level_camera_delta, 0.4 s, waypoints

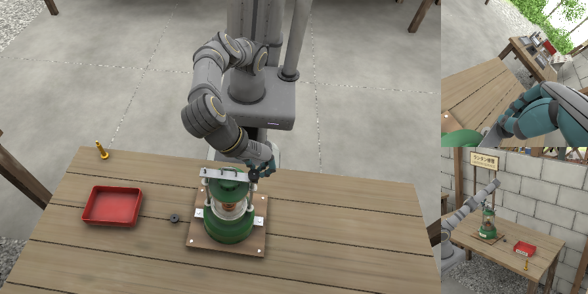R 69 566 358, 0 100 0, 100 0 -7, 5, tips 23 34 103, 18 49 105, 3 54 106. Base. Camera 868, -2 80 60, 100 2 0

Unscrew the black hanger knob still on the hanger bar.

R497502497500500500510t491489501i500506500m500501499 B500500500
